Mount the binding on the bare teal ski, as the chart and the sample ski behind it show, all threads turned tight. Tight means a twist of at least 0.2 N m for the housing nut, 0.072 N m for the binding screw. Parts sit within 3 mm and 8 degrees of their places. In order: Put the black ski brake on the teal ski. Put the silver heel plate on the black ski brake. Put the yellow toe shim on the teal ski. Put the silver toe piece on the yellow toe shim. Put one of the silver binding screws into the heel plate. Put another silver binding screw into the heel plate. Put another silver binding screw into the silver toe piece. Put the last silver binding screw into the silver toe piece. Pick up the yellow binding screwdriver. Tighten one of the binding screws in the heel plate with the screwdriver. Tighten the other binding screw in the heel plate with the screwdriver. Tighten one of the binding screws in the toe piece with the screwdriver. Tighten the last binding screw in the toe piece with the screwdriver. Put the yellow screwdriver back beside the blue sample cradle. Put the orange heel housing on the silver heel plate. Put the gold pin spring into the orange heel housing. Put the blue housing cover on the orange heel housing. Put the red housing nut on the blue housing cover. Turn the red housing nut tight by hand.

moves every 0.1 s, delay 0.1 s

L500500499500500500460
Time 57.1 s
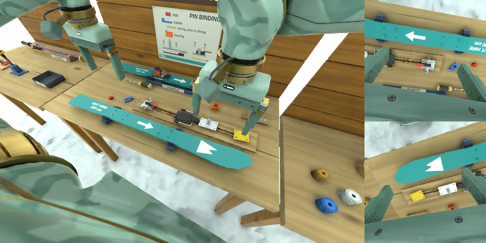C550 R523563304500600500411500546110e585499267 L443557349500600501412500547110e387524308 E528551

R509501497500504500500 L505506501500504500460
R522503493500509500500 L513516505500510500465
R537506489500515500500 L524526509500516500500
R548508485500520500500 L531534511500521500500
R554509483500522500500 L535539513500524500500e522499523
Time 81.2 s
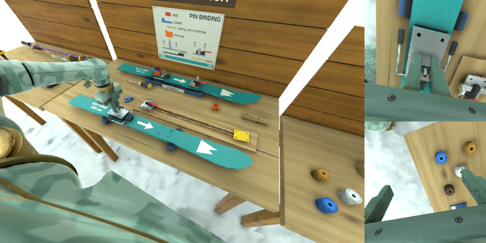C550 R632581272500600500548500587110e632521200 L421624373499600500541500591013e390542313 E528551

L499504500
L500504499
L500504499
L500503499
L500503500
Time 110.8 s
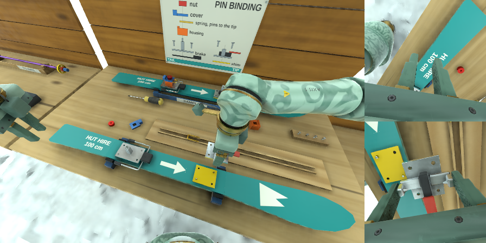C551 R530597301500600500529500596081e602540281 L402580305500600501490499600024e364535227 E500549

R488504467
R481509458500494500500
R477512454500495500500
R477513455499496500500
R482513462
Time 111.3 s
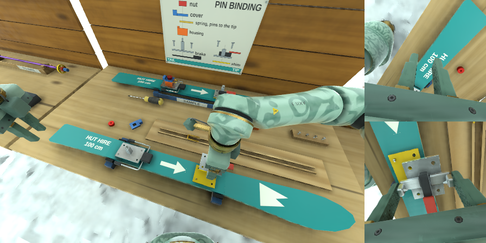C551 R522603290500600500528500596081e594546285 L402580305500600501490499600024e364535227 E500549

R488510471
R494505478
hold
hold
hold
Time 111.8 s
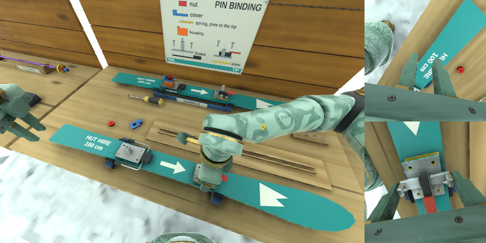C551 R520606286500600499528501596081e591549286 L402580305500600501490499600024e364535227 E500549

hold
R497498485
R496497486
R496497486
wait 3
R497501484
R497503484
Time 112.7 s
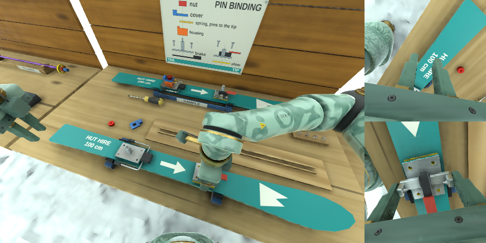C551 R519606286500600499528501596081e591549286 L402580305500600501490499600024e364535227 E500549

R497503484
R497503485
R497503485
R497505485501497500500
hold
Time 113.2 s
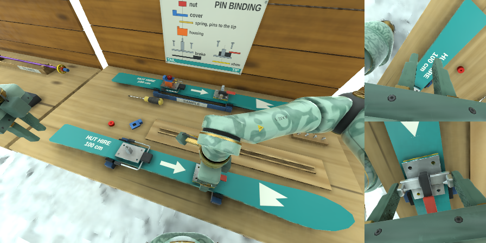C551 R519609286500600499528500596081e591550286 L402580305500600501490499600024e364535228 E500549

R497498485
hold
hold
hold
hold
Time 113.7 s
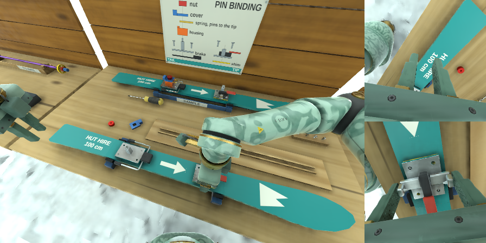C551 R520609286500600500528500596081e591550286 L402580305500600501490499600024e364535227 E500549

R496498485499497500500
R496499485499497500511
R496499485500497500500
hold
hold
hold
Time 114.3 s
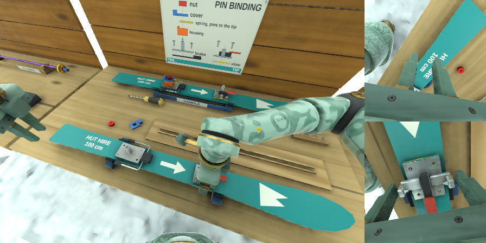C551 R519609286501600500528500596092e590550286 L402580305500600501490499600024e364535227 E500549

hold
R498487485
R500476486
R513477489500496502500
R528483494500495503500
R541491498501495504500
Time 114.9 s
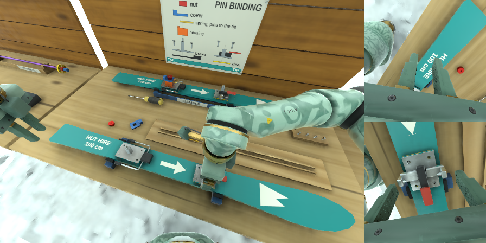C551 R527600290498600500528500596092e600544282 L402580305500600501490499600024e364535227 E500549

R547497500501493504460
R548500500501492504460
R546501500501492505460
R545502501501492505464
R543502501501492505500
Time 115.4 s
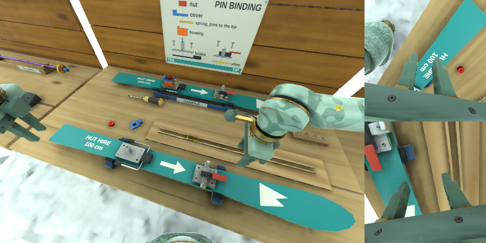C551 R553601301491600502527500596032e628541257 L402580305500600501490499600024e364535227 E500549

R541502502501492505500
R539502503501492505500
R537503504502491505500
R536503504502491505500
R537502505501492505500
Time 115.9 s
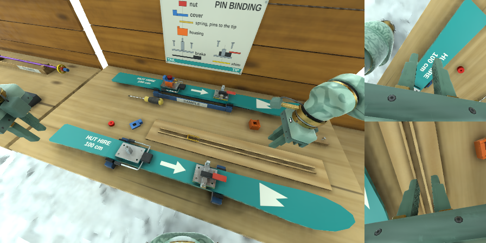C551 R584603314483598505528500596020e637540238 L402580305500600501490499600024e364535227 E500549

R536502505501492505500
R535503505502492505500
R533503505502491505500
R527505502502491505500
R517508498501490504500
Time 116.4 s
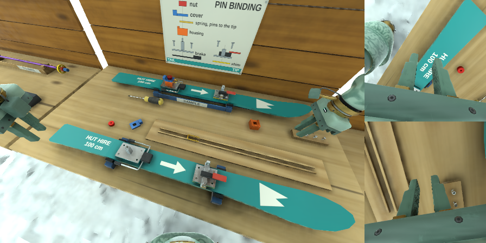C551 R614606327475597507528500596020e637540238 L402580305500600501490499600024e364536228 E500549

R501512491501490503500
R485514485
R477509481
hold
hold
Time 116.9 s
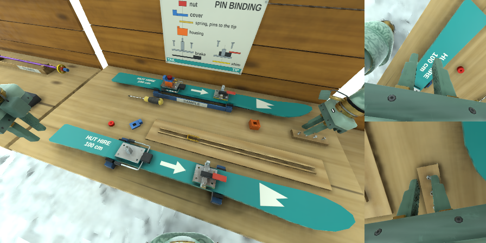C551 R624613331473596508528500596020e635543241 L402580305500600501490499600024e364535227 E500549

hold
hold
R473503481500489503500
R473510483
R472510482
R471506480
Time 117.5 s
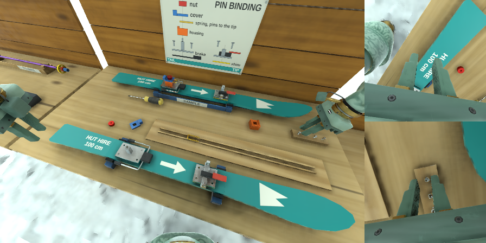C551 R624617333473596507528501596020e634544244 L402580305500600501490499600024e364535227 E500549

R470501478
R471496478501488503500
hold
R471495478500488503480
R471495478
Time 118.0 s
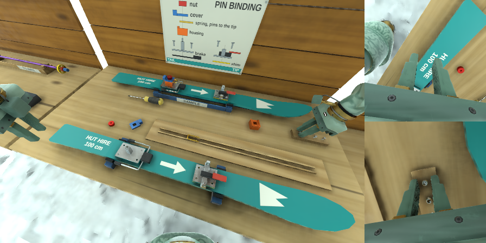C551 R623619333473596507528500596020e634545244 L402580305500600501490499600024e364535227 E500549

hold
R472495478501489502500
hold
hold
hold
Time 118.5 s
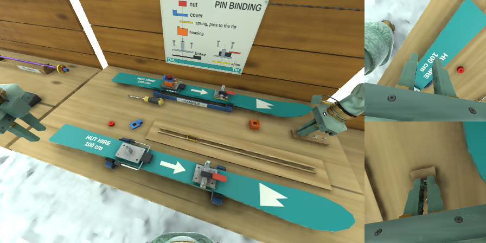C551 R624619333473596508528500596008e634545244 L402580305500600501490499600024e364535227 E500549

R471483477
R469471477
R453469476500489502500
R435475473
R423482472
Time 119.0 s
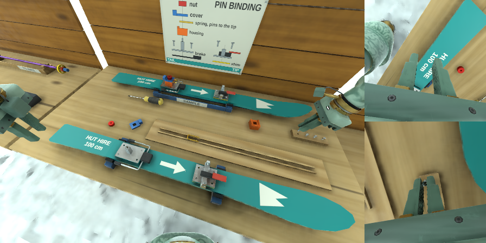C551 R615609332474596508528500596008e635542242 L402580305500600501490499600024e364536227 E500549

R417488471
R413490470
R411490469
R411489468501488502500
R412489467
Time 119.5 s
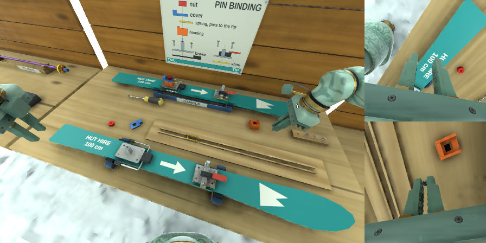C551 R582604328474596508529500596008e633542247 L402580305500600501490499600024e364535227 E500549

R414489466e463509560
R414489465500488502500
R418489464
R420489462
R422489462
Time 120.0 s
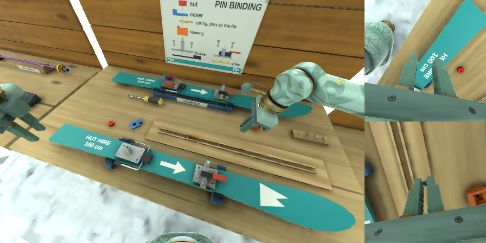C551 R549600324474596508528500596008e623543263 L402580305500600501490499600024e364535227 E500549

R423489462501490501500
R426489462501491501500
R427489462500492501500
R428490462
R431490463500493501500
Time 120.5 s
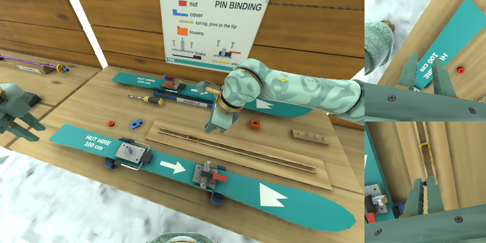C551 R513596320474596508528500596008e600544282 L402580305500600501490499600024e364535227 E500549

R432490464
R432490464500494501500
R433490465
R434490466
R435490466500495501500
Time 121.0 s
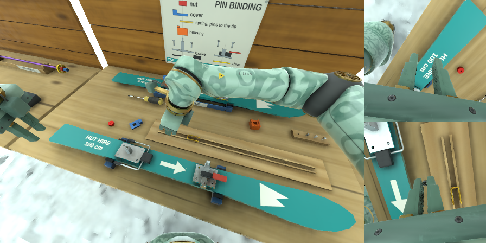C551 R483593316474596508528500596008e569541292 L402580305500600501490499600024e364535227 E500549

R435491466
R435491467
R438494467
R449509467499496502500
R463525468
